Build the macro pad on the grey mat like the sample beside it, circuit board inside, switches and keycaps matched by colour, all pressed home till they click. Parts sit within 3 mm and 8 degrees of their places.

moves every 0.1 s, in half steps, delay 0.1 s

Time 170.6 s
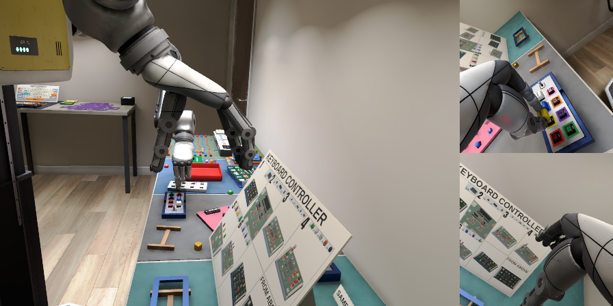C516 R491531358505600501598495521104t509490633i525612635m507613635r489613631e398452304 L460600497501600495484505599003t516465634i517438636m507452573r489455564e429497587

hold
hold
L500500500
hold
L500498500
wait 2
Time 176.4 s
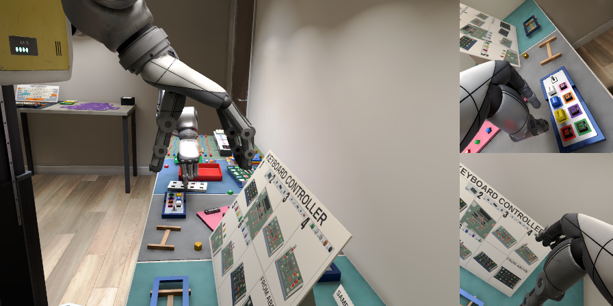C516 R491531357505600501598495521104t509490633i525612635m507613635r489613631e398452304 L470597500501600498465502594011t515469635i516430635m507453580r489456571e426499589

L617496539499438498500
L619498540499438498500
L619498540499436498500
L619498540501436496500
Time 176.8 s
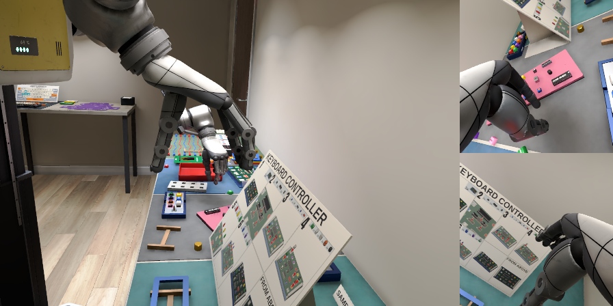C516 R492531358505600501598495521104t509490633i525612635m507613635r489613631e398452304 L495596508501600497429503570011t515469635i516430635m507453581r489456572e422509586

L618498538501436496500
L618500538501436496500
L620500537501436497500e533562436
L620500537501436497500e547554427
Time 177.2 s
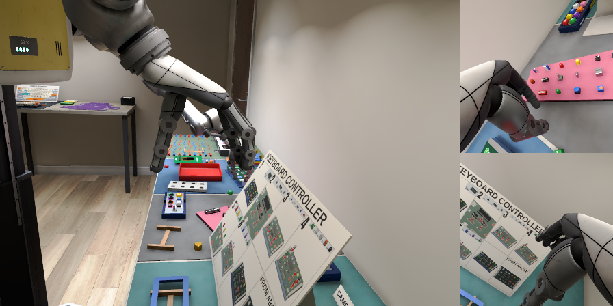C516 R491531358505600501598495521104t509490633i525612635m507613635r489613631e398452304 L516596515503600498407503538011t515469635i516430635m507453581r489456572e424519579

L620498537503436497500e556548416
L618502536503436495500e561544405
L611516534503440495500
L599532530503448497500
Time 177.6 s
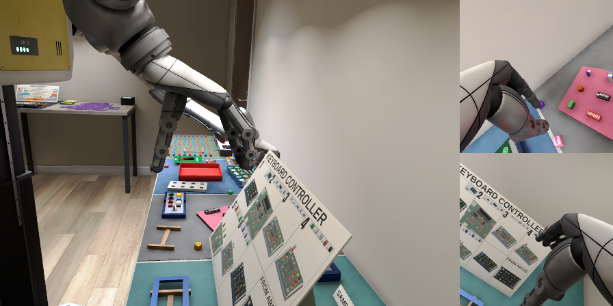C516 R492531358505600501598495521104t509490633i525612635m507613635r489613631e398452304 L541597523504600499400504494011t515469635i516430635m507453581r489456572e434528564

L570540520503462497500
L542536511503476497500
L516522505503488497500
L504506501
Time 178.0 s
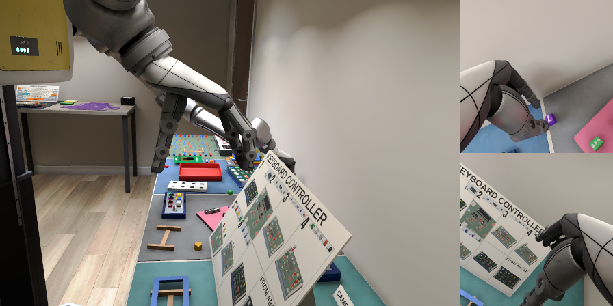C516 R492532357505600501598495521104t509490633i525612635m507613635r489613631e398452304 L555605527504600501405504470011t515469635i516430635m507453581r489456572e445533546

hold
hold
L496520499500502500500
L496538499
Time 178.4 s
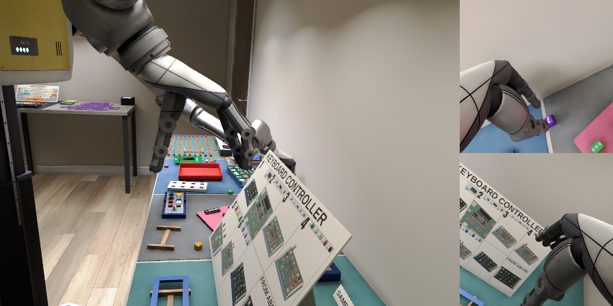C516 R491531358505600501598495521104t509490633i525612635m507613635r489613631e398452304 L555607527505600502405506470011t515469635i516430635m507453581r489456572e445534543

L494540502
L496526501
L496512501
hold
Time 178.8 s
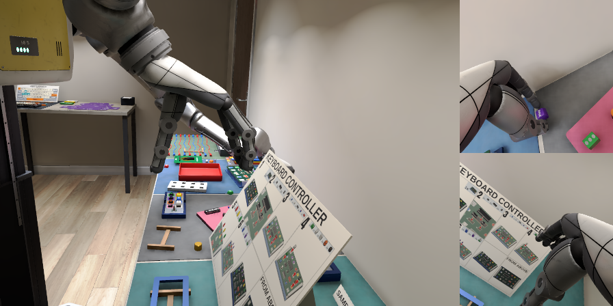C516 R492531357505600501598495521104t509490633i525612635m507613635r489613631e398452304 L555613527505600502405505470011t515469635i516430635m507453581r489456572e446535540

L496502501
hold
Lt500501500
hold
L499502503
Lt500502500
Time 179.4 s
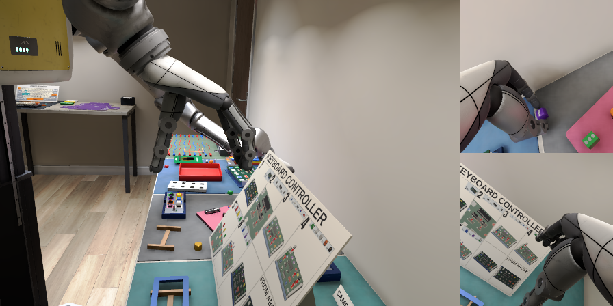C516 R491531357505600501598495521104t509490633i525612635m507613635r489613631e398452304 L555613527505600501405505470011t515469634i516430635m507453581r489456572e446535539

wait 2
Lt500501500
Lt500499500i500502500
Lt501496500i501505500
hold
Lt501496500i501505500
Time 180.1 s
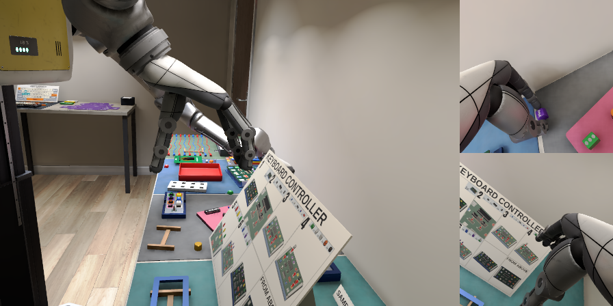C516 R491531357505600501598495521104t509490633i525612635m507613635r489613631e398452304 L555613527505600501405505470009t515468634i517433635m507453581r489456572e446535539

Lt501496500i500505500
Lt501496500
Lt501495500i500503500
Lt500498499i500502499
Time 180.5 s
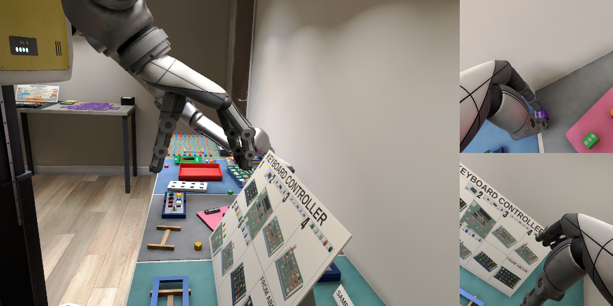C516 R491531357505600501598495521104t509490633i525612635m507613635r489613631e398452304 L555613527505600501405505470004t516466635i517437636m507453581r489456572e446535539

Lt500495498i501505498m500500497r500500497
Lt500495498i501505498
Lt501494499i501505499m500500496r500500497
L497498503t500494499m500500497r500500497
L497494503t500494499m500500497r500500497
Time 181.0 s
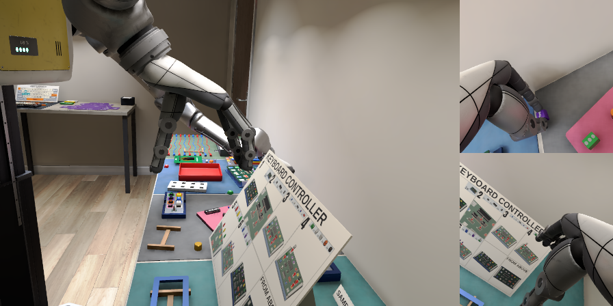C516 R491531357505600501598495521104t509490633i525612635m507613635r489613631e398452304 L555613527505600501405505470004t516466634i517439635m507453577r489456568e446535539

L499488503m500500497r500499497
L498478501
L498468501
L493460498500502500500
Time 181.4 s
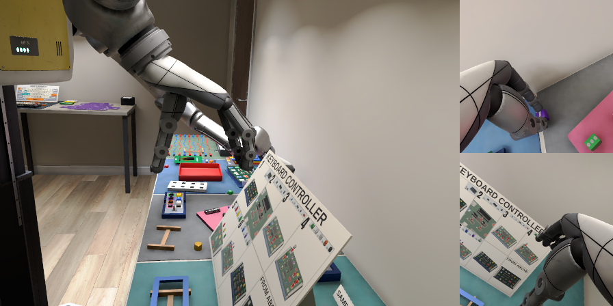C516 R492531358505600501598495521104t509490633i525612635m507613635r489613631e398452304 L555611527505600502405505470003t516465634i518439636m507453574r489456565e445535541

L477450493500510500500e488486546
L456442488500522500500
L426448481500536500500
L404458473498546501500
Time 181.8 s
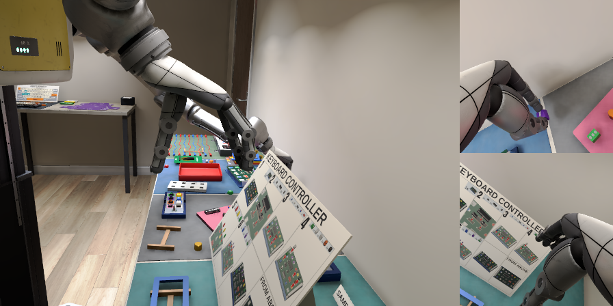C516 R492532357505600501598495521104t509490633i525612635m507613635r489613631e398452304 L549600525506600502402506480003t516465634i518439636m507453573r489455565e438532556

L390476470499552503500
L387490466499554503500
L387498465499556503500e452460571
L385500465499556503500e459452567
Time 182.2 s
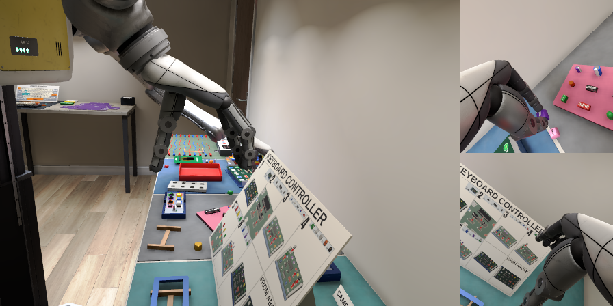C516 R491531358505600501598495521104t509490633i525612635m507613635r489613631e398452304 L527596519506600500401506516003t516465634i518439636m507453573r489455565e425526573

L385500465499556503500e467448560
L385502465497556503500e476446553
L385500465497558503500e484444546
L385500465498558501500e492442539
